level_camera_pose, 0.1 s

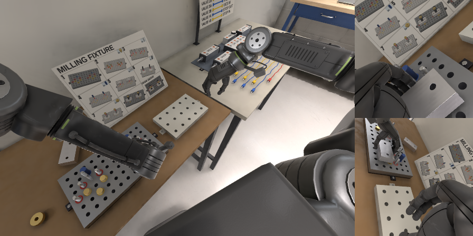R 136 385 416, 0 100 0, -100 0 -3, 25, tips 12 21 104, 20 58 105, 6 58 105, -8 34 56, -18 33 50. L -137 522 242, -5 99 11, 69 11 -71, 62, tips 13 -3 104, 18 -77 105, 3 -77 105, -11 -77 102, -24 -77 91. Base. Camera 581, 0 79 61, 100 0 0
R534596354500600500400500497025t500500500i500500500m500500500r500500500l500500500 L466630311495599511569511429062t500500500i500500500m500500500r500500500l500500500 B500500500

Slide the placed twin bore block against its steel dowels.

R534596354500600500400500497024 L467629311487596526556529422067t499502500i500496500m500499500r500499500l500498500
